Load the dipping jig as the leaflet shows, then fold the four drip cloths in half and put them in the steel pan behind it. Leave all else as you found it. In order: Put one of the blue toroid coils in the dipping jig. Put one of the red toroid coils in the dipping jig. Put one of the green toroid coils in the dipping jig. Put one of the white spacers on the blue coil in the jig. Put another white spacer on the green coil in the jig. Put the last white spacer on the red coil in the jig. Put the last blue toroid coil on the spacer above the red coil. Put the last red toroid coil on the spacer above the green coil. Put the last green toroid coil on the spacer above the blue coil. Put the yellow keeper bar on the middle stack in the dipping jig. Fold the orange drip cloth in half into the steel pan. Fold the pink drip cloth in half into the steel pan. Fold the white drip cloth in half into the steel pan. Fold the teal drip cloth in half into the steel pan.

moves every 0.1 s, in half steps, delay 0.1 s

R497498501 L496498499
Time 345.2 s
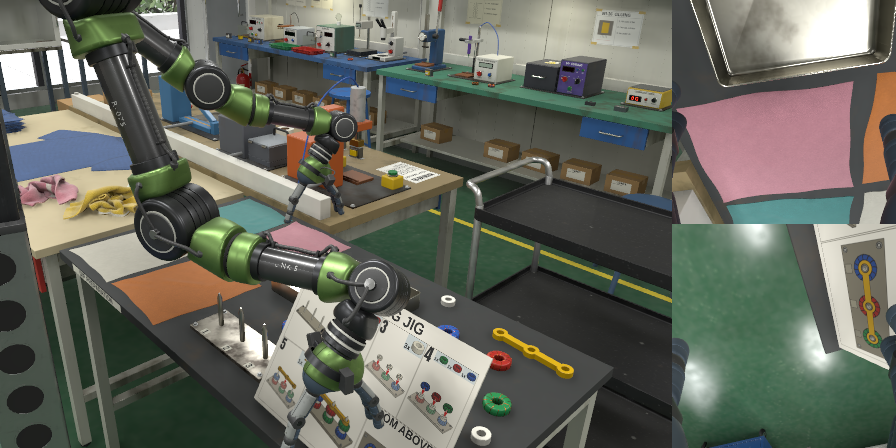C524 R500660426500600500588500547126t500425646i512574647m488574647e438596471 L489654618500600500412500453126t500575645i512426647m488426647e426569602

R488492504502498497500
R474484509506496492500
R453474516511494484500
R435464523519492476500
R422456531522490472500
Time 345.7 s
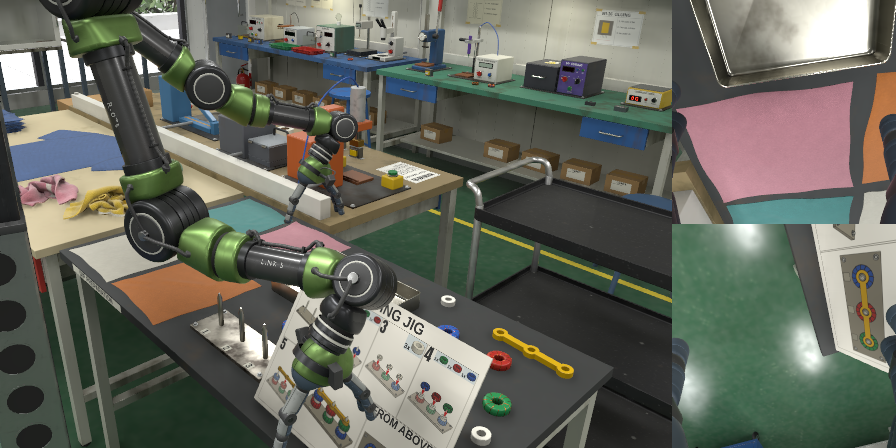C524 R496658427505600504587493549126t500425646i512574647m488574647e433597472 L489654618500600500412500453126t500575645i512426647m488426647e426569602

R418452538523488470500
R416450544523488470500
R418450552523488470500
R419450558522490472500
R418450565521490473500
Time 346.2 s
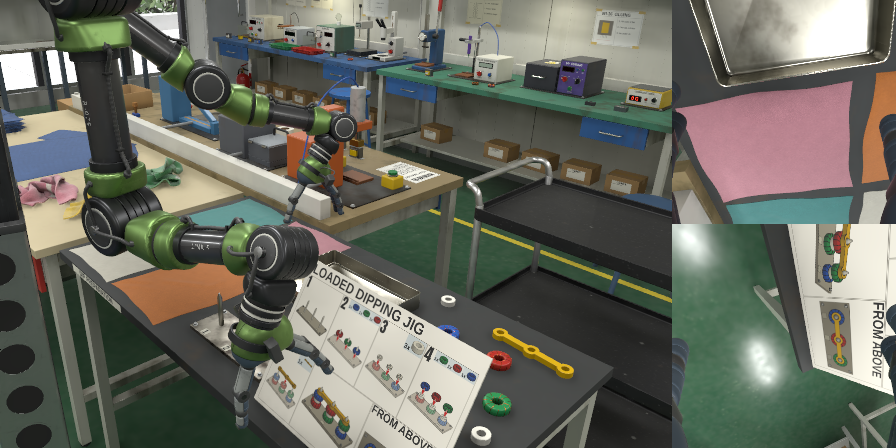C524 R480648436525594522578467552126t500425646i512574647m488574647e412601482 L488654618500600500412500453126t500575645i512426647m488426647e426568602

R418450570521490473500
R417452574521490473500
R418452577520490475500
R419454578519490476500
R423456580519490476500 L497498501
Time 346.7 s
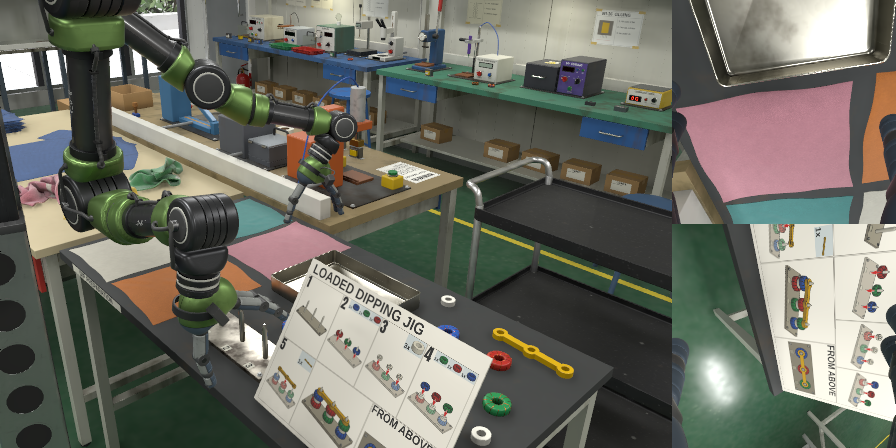C524 R464638451541584537566445551126t500425646i512574647m488574647e396598499 L488654618500600500412500453126t500575645i512426647m488426647e426568602

R426458583519490476500
R429458585519490476500
R431458586518492478500
R439464577515492481500
R452472566513494485500
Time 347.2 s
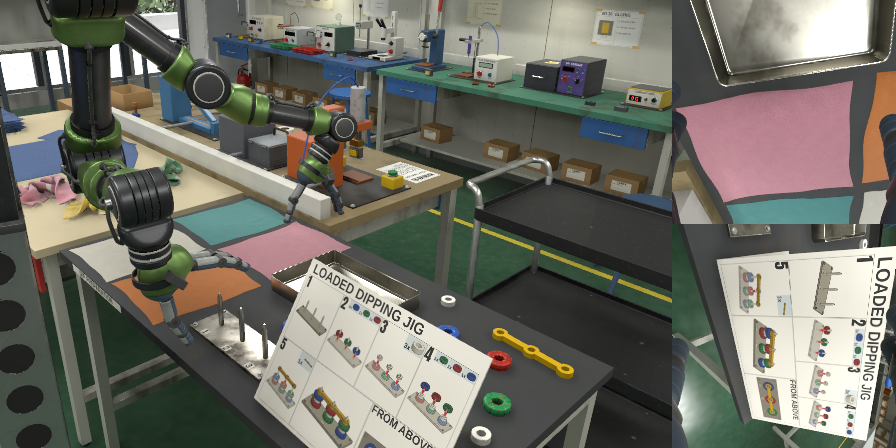C524 R449629469550571550553429547126t500425646i512574647m488574647e389590521 L488654618500600500412500453126t500575645i512426647m488426647e427568602

R468482543508496488500
R482490522
hold
hold
hold
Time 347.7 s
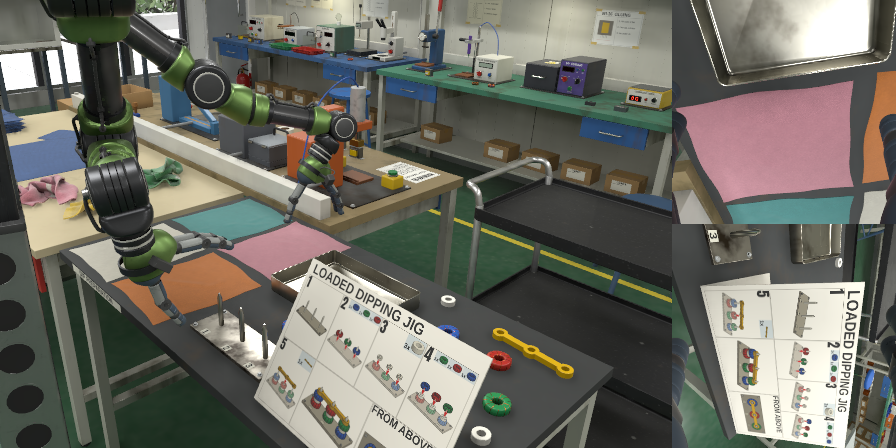C524 R444625476554565554547424545126t500425646i512574647m488574647e392584534 L488654618500600500412500453126t500575645i512426647m488426647e427568602

hold
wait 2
R496500499
R494500498
hold
hold
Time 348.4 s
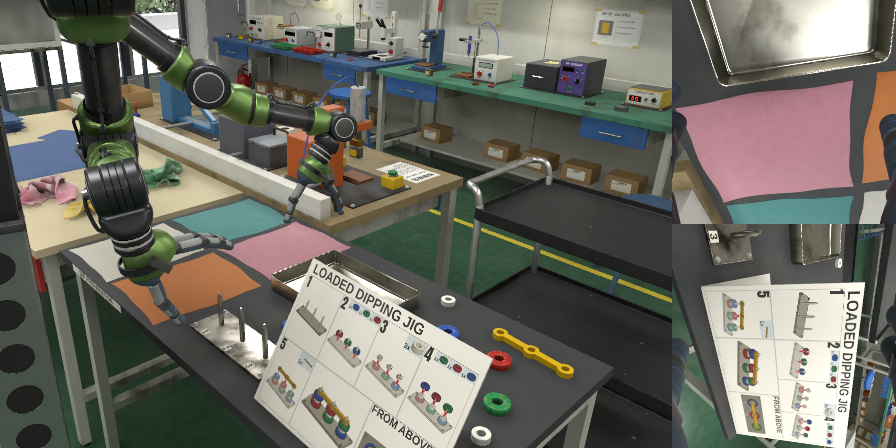C524 R444625476553565554547424545126t500425646i512574647m488574647e392584534 L488654618500600500412500453126t500575645i512426647m488426647e427568602

hold
R502510497504494501500t500505500i500495500m500495500 L501498503502500497500
R508522491508488503500t500512500i500488500m500488500 L503496507502500494500
R520538489510478507500i500489500m500489500 L505494513504500491500
R528550488513470509500t500511499i500490499m500489499 L507492517505500486500
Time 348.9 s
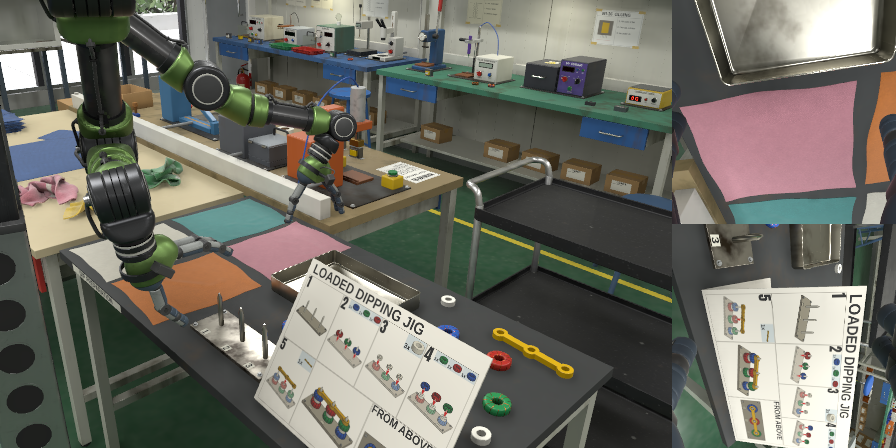C524 R445628476551564557546423545115t500433646i512565647m488565647e392585532 L489654619502600501412502453126t500575645i512426647m488426647e426569602

R536556491512466511500t500511500i500489500m500489500 L509490518506500485500
R538556495511464512500t500511500i500489500m500489500 L506490519507500483500
R537554503508464513500t500511500i500489500m500489500 L508488520507500483500
R535552509507462515500t500507500i500495500m500495500 L507488522507500483500
R533550516504464515500t500502500 L509486523506500485500
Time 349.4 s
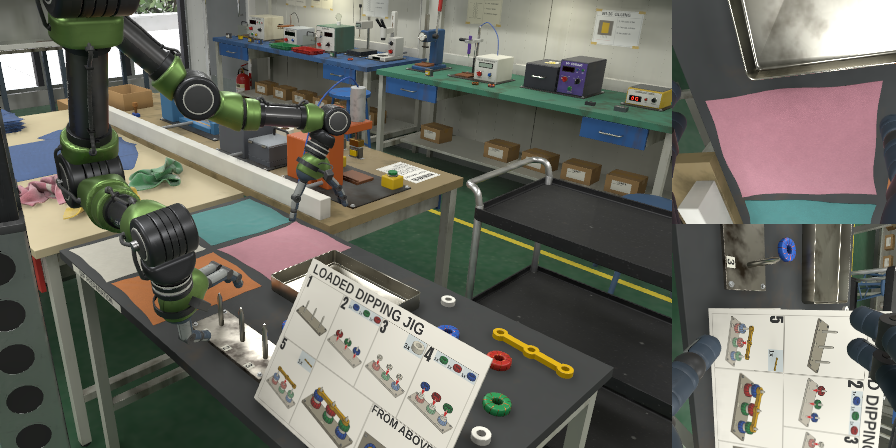C524 R452639475529563572541423550083t500449646i512549647m488549647e389593513 L491652623513599505413513453126t500575645i512426647m488426647e420575602

R532548520504464515500t500505500i500496500m500496500 L509486523506500485500
R530548528501464516500t500514499i500489500m500489500 L508484520507500486500
R528546537499464516500t500503500i500498500m500498500 L508484520509500484500
R525546549496464517500t500497500 L506480519509500484500
R524546560491466516500 L504480519507500483500
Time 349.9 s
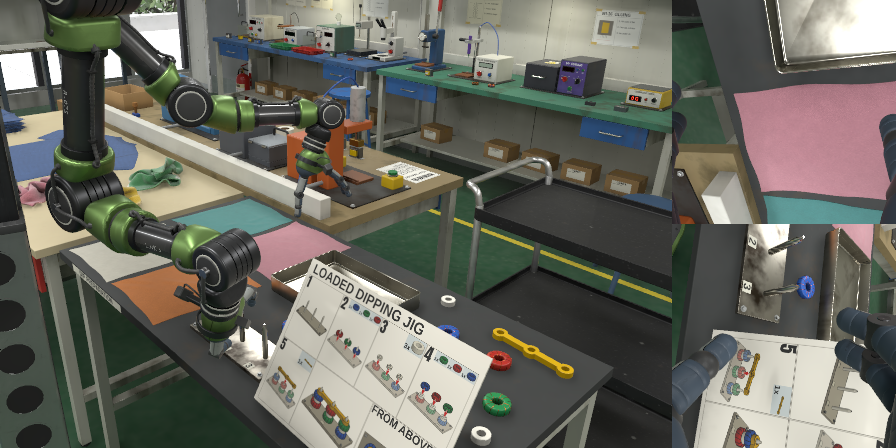C524 R458649481501563578535427559068t500458645i512543647m488543647e392597498 L494649628523597510415525454126t500575645i512426647m488426647e416579601

R519544579486470517500 L502478521507498483500
R514542592480476518500 L501478523509498484500
R503538604475484515500 L500476522509500484500
R494532608472490510500 L499476519507500486500
R483526610469500503500 L499474519507500486500
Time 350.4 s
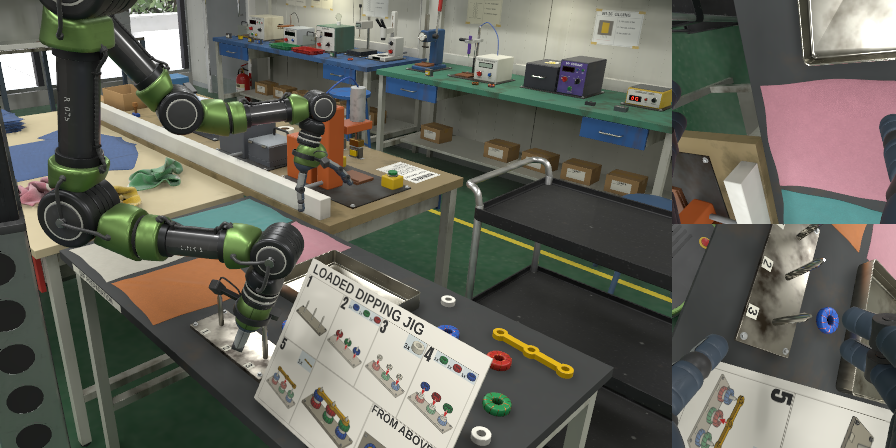C524 R461659498479571567531440573076t500453646i512546647m488546647e393599487 L495645633534593515418537456126t500575645i512426647m488426647e410583601

R474520608468506497500 L497472518509500484500
R466514605468514493500 L495472518509500484500
R460508601472520488500 L495470518509500484500
R455502590476526486500 L493470517507500486500
R453496582480530484500 L493468517509500484500
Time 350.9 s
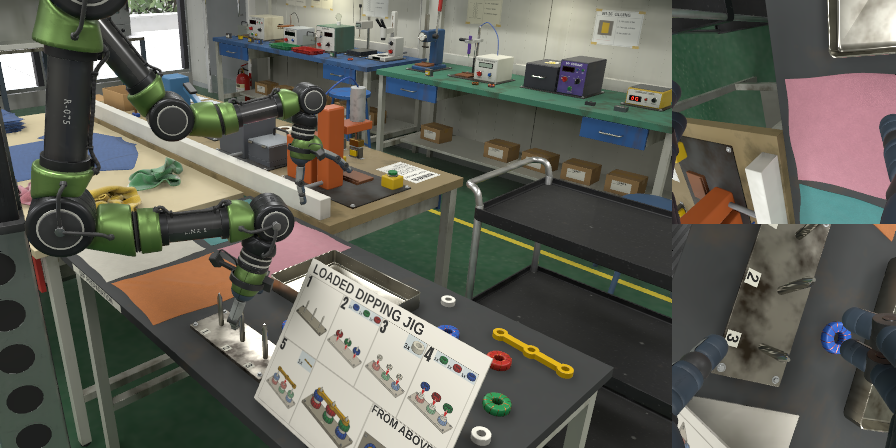C524 R456663520485585551535457583076t500453646i512546647m488546647e390598477 L495639637544587520423548458126t500575645i512426647m488426647e404587600

R450490572484534484500 L490468515509498484500
R449486567486536485500 L488466514510498485500
R449484557489538488500 L488464514510498485500
R448482551492538490500 L488462514510500485500
R447480546494540491500 L488462514509500487500
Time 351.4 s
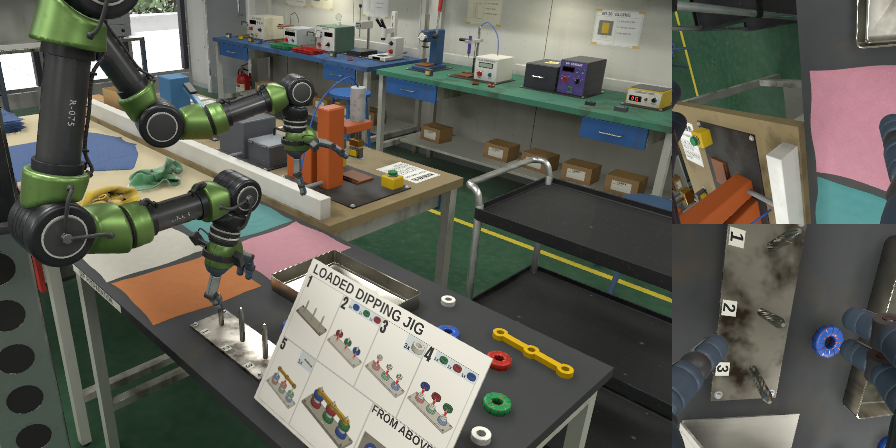C524 R446661534506591541550462578076t500453646i512546647m488546647e391597465 L494632640553581526429559461126t500575645i512426647m488426647e399590598

R446480543494540491500 L488462514509500487500
R444480539494538491500 L486460513510500485500
R443480536494538491500 L484460513510500485500
R441480537494538491500 L480458511510498485500
R441478537492538490500 L479458510509498487500
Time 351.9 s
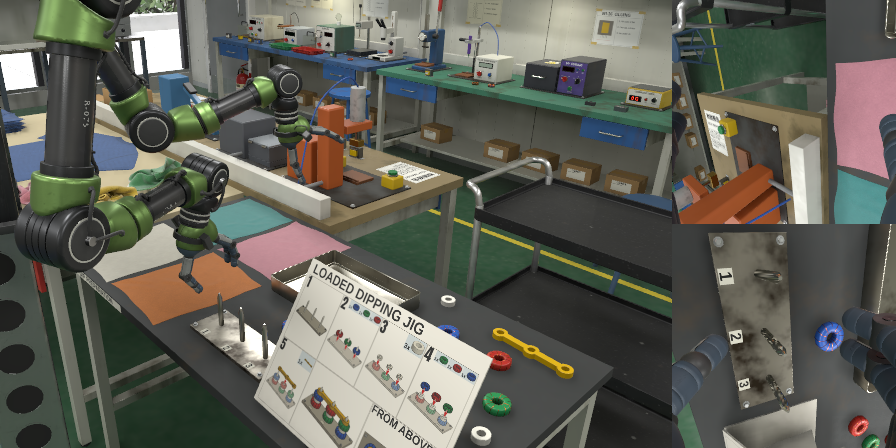C524 R435657543523592532567461563076t500453646i512546647m488546647e398596458 L491624643561573531436568466126t500575645i512426647m488426647e393593597

R446482533494532491500 L483464507506498487500
R457484526496524492500 L487472505507500490500
R473490515499514494500 L491482503
R485494507499506497500 L494490501502500497500
hold
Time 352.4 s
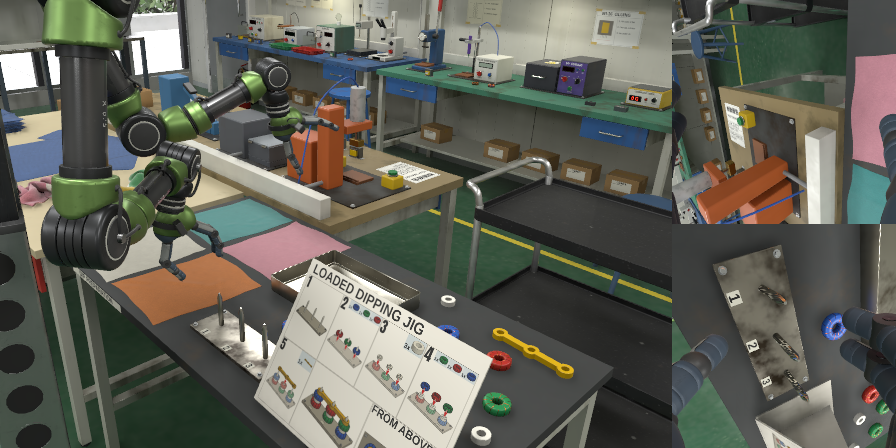C524 R427654549533591524576459551076t500453646i512546647m488546647e407597459 L489618645565567535441574468126t500575645i512426647m488426647e389595595

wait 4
R500500500 L497498498
hold
hold
L497498498
hold
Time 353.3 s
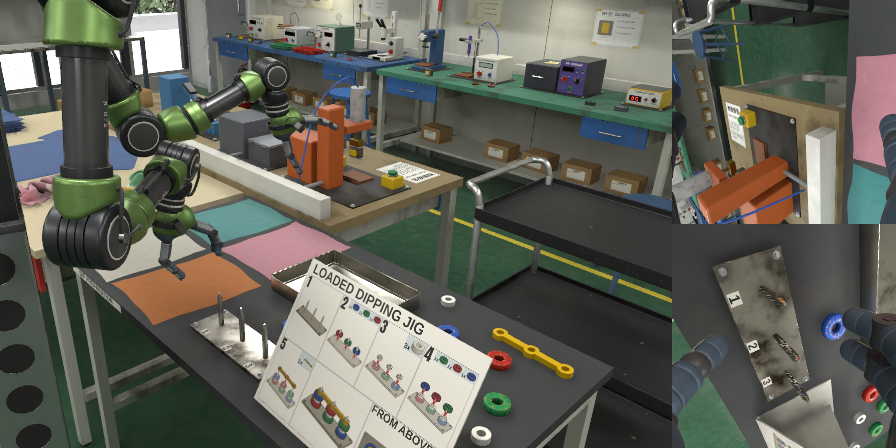C524 R427654549533591523576459551076t500453646i512546647m488546647e407597460 L488618645566567535441574468126t500575645i512426647m488426647e388595595

hold
B503498502
B511492509
R501500498 B523485519
B534477528
B543471535
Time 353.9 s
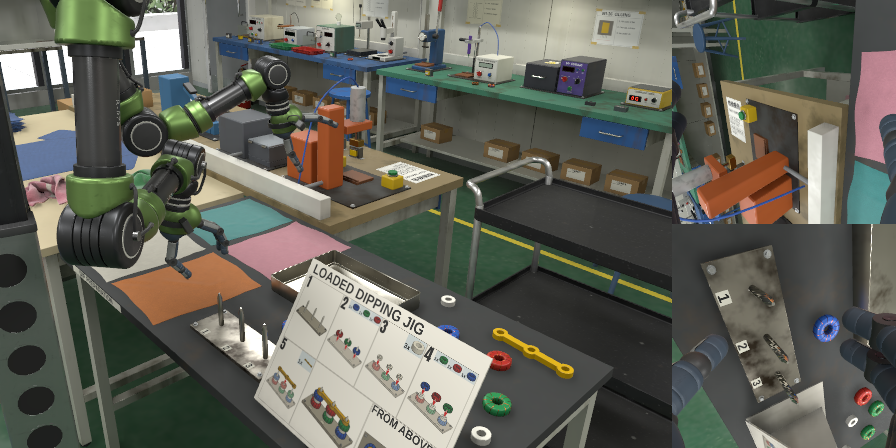C524 R432654551533591525573459554076t500453646i512546647m488546647e414597460 L489617648565566538443575466126t500575645i512426647m488426647e392595595

B550467540
B553466543
B551467542
B546470538
B539475532
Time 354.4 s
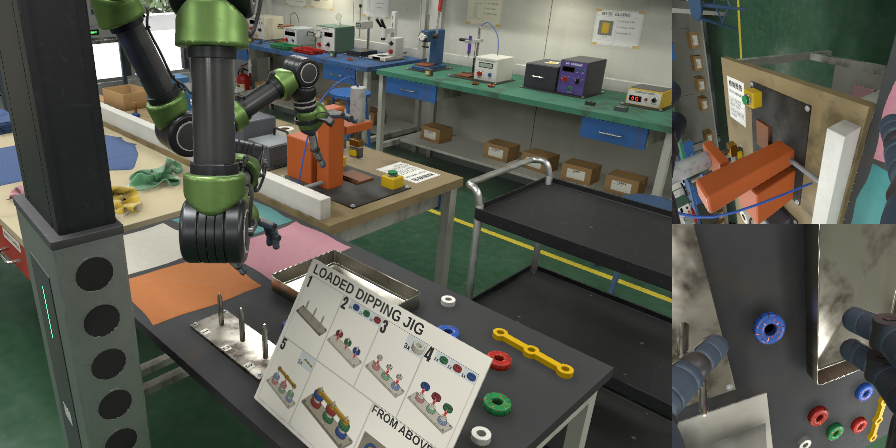C524 R461654558528591529565459564076t500453646i512546647m488546647e453597466 L504618663558567547448574458126t500575645i512426647m488426647e411595596

B530481525
B518488516
hold
hold
hold
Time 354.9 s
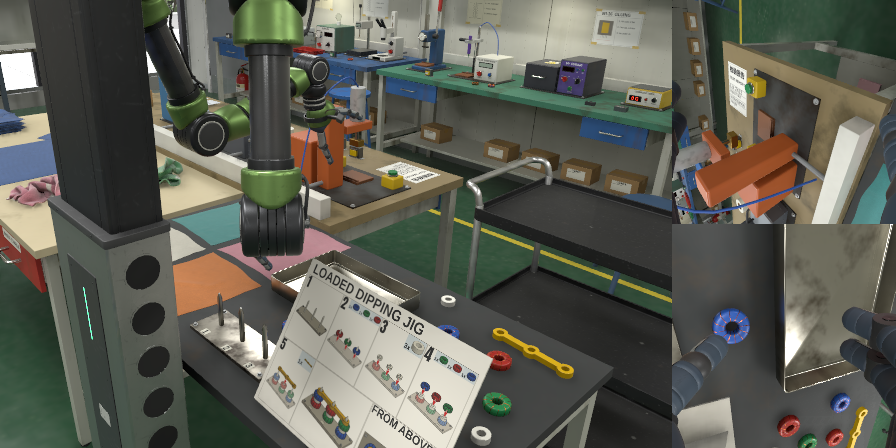C524 R471654563526591531561459568076t500453646i512546647m488546647e474597471 L507618671555567550451574455126t500575645i512426647m488426647e421595598

hold
R503500502
hold
hold
hold
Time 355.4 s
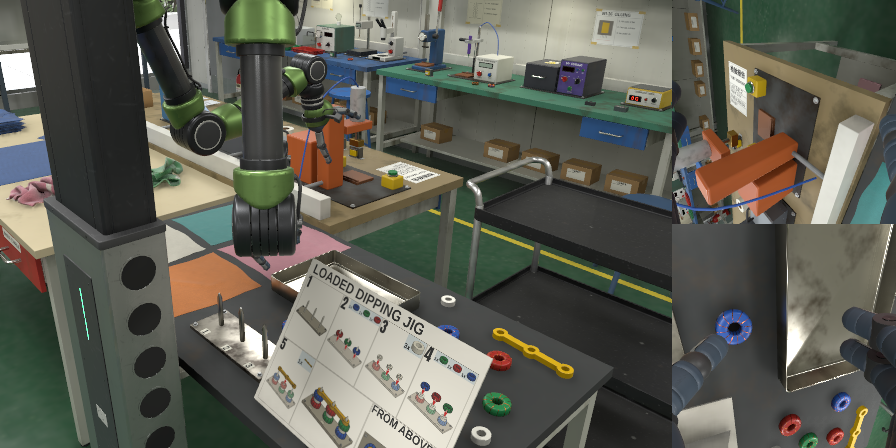C524 R470654563527591531561459568076t500453646i512546647m488546647e473597472 L506618671555567550451574455126t500575645i512426647m488426647e421595598

hold
hold
hold
hold
hold
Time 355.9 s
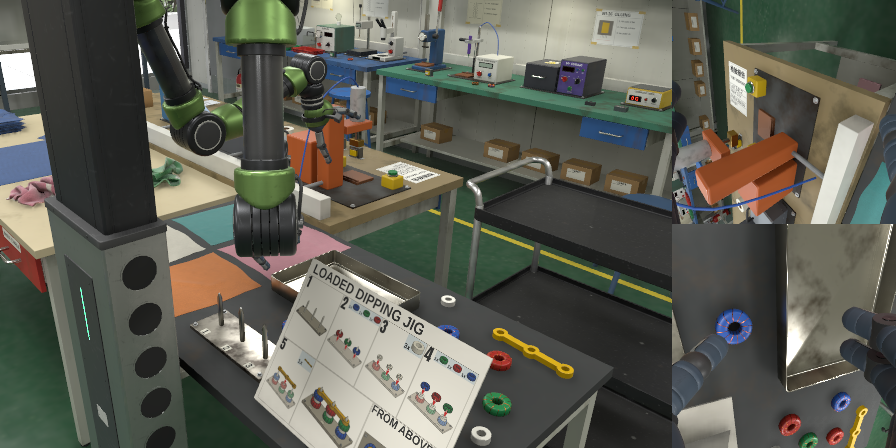C524 R470654563527591531561459568076t500453646i512546647m488546647e473597472 L506618670555567550451574455126t500575645i512426647m488426647e421595598

R500498500 L500498500
R498486499e500488500 L498486499e500488500
R497472498e500472500 L497470498e500472500
R497462498e500460500 L497460498e500460500
R498464496e500462500 L498464496e500462500
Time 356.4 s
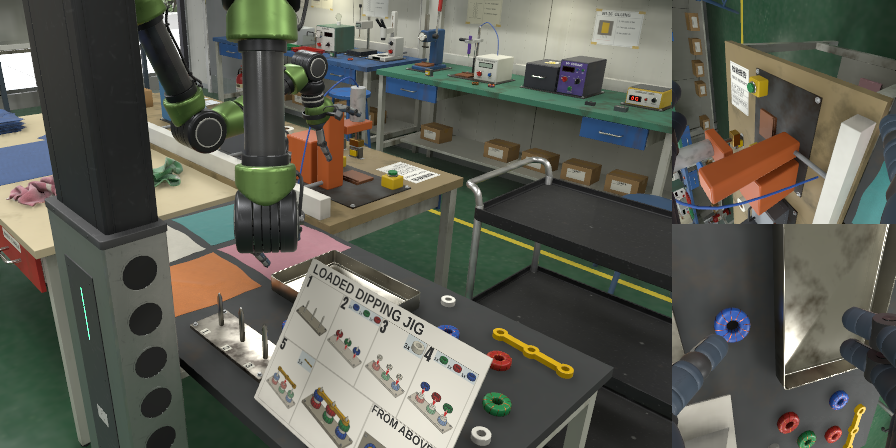C524 R470651563527591531561459568076t500453646i512546647m488546647e473596472 L506615671555567550451574455126t500575645i512426647m488426647e421593598

R499478497
L499490497
hold
hold
R498508496496496502500
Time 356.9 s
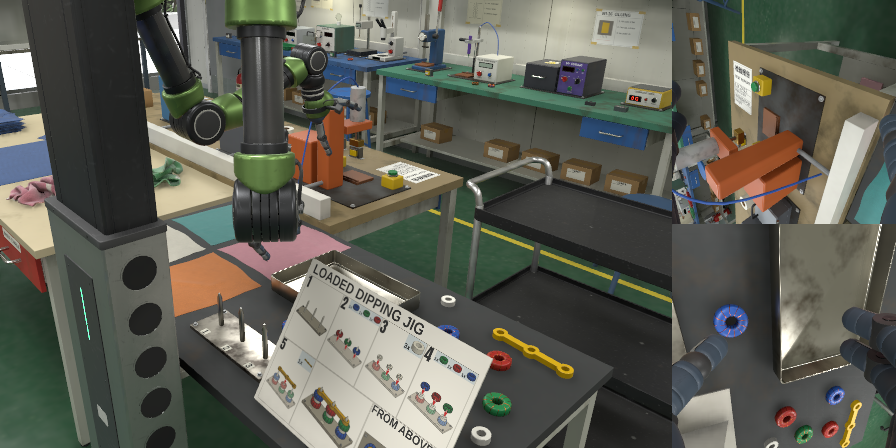C524 R470648563527591531561459568076t500453646i512546647m488546647e473591471 L506612670555567550451574455126t500575645i512426647m488426647e421589598

R497522491492490504500
R500544486485480507500
R505560482480474511500
R511574481479468512500
R514578480480466511500
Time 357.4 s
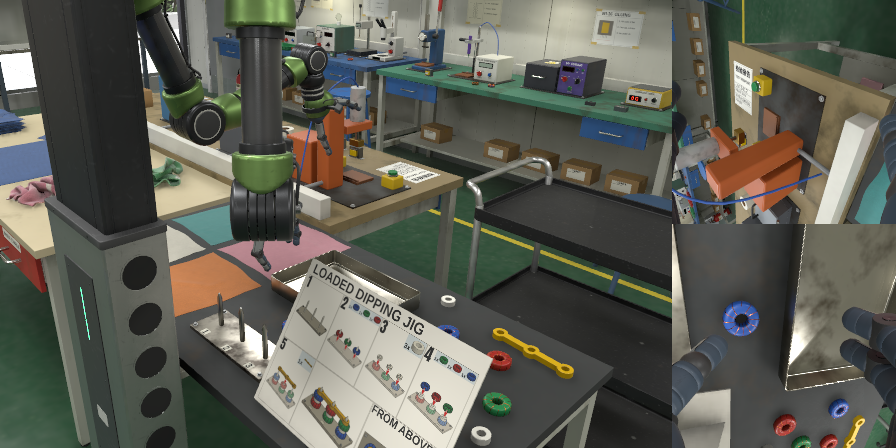C524 R471655561519595526554468578076t500453646i512546647m488546647e472592473 L506612670555567550451574455126t500575645i512426647m488426647e421589598

R514578480482464509500
R515576479483464507500 L498498499
R515572479483462507500
R516568480484462506500
R516562480482462505500
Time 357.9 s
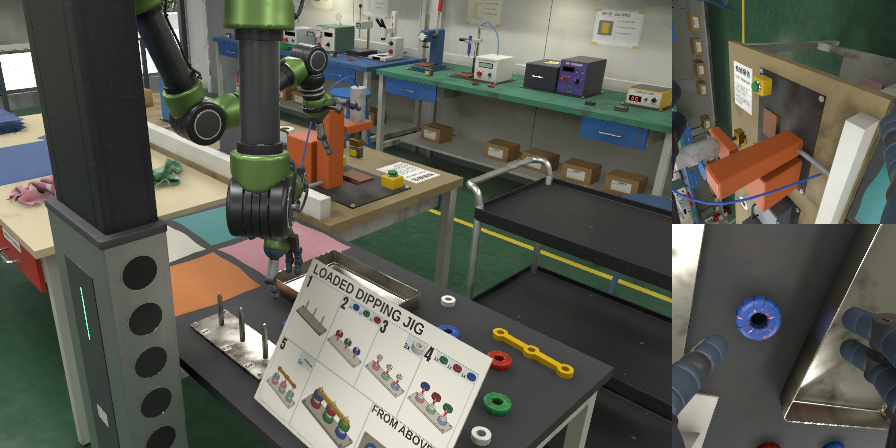C524 R474672557507598517533482593076t500453646i512546647m488546647e470593479 L506612671555567550451574455126t500575645i512426647m488426647e421589598

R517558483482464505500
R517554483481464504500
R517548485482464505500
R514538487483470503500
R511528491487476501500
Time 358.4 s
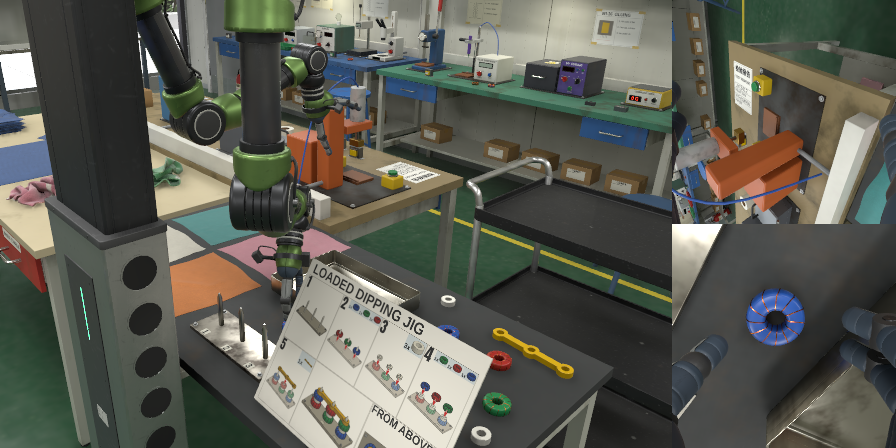C524 R477683553501600505508495600076t500453646i512546647m488546647e470594488 L506612671555567550451574455126t500575645i512426647m488426647e421589598

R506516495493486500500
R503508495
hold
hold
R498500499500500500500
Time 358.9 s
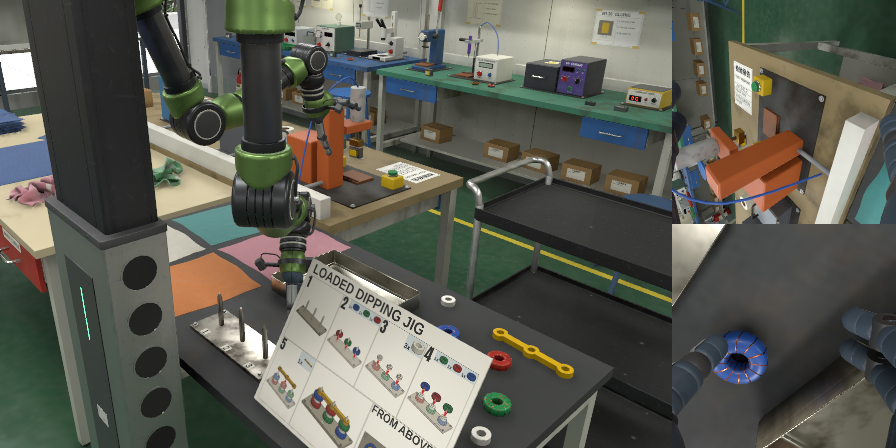C524 R478686552500600500500500600076t500453646i512546647m488546647e470594491 L506612671555567550451574455126t500575645i512426647m488426647e421589598

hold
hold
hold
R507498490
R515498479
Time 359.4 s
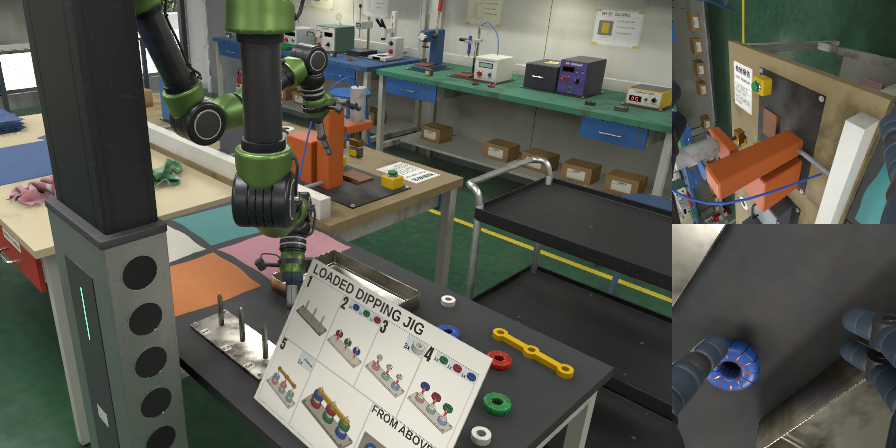C524 R478687552500600500500500600076t500453646i512546647m488546647e470594492 L506612671555567550451574455126t500575645i512426647m488426647e421589598

R527500461
R537502450
R544504443
R546504444
R537510453
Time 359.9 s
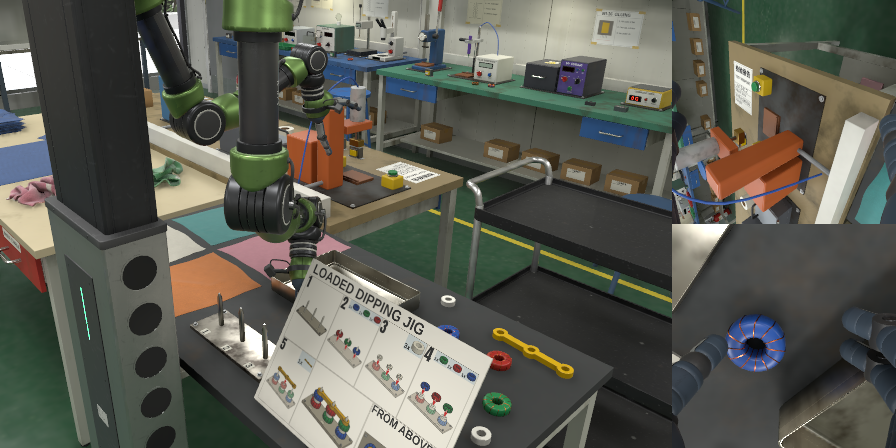C524 R485687544500600500500500600076t500453646i512546647m488546647e469594486 L506612671555567550451574455126t500575645i512426647m488426647e421589598

R528512463498500499500
R515512479
R507506490
hold
hold
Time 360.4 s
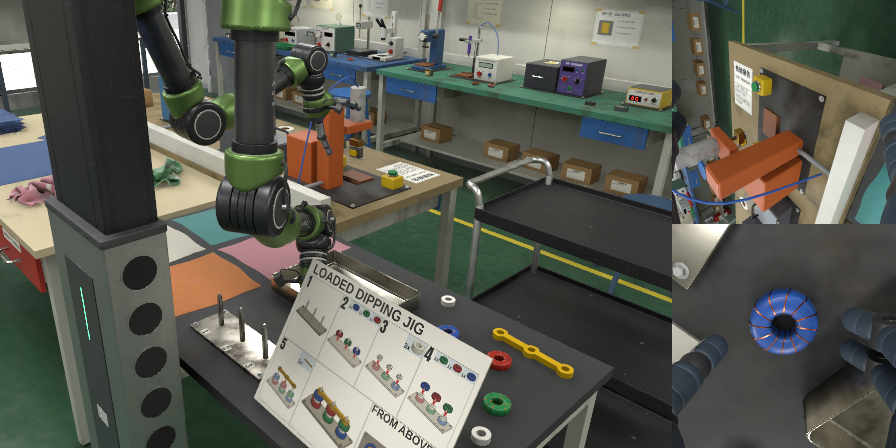C524 R490689538500600500500500600076t500453646i512546647m488546647e467593483 L506612671555567550451574455126t500575645i512426647m488426647e421589598

hold
R498500499
R499504497
R499510497
R499512497
R500514500
R500514500
R500514500
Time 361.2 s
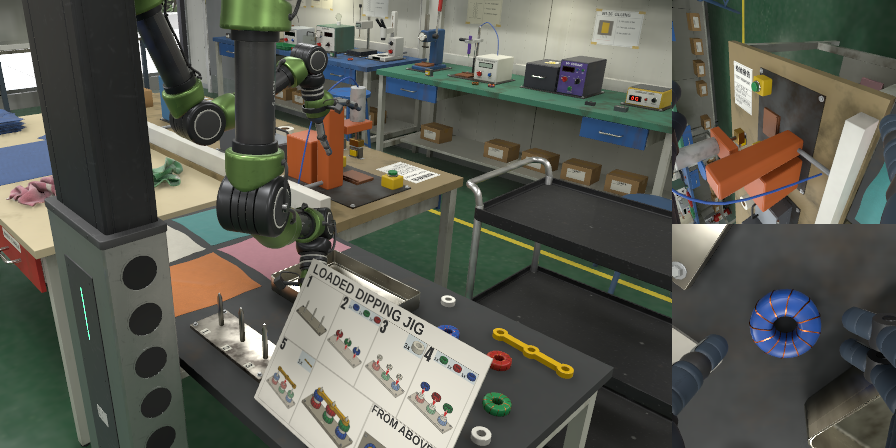C524 R490691538500600499500501600076t500453646i512546647m488546647e467593484 L506612671555567550451574455126t500575645i512426647m488426647e421589598

R499514497
R499514497
R498514499
R498514499
R498512499
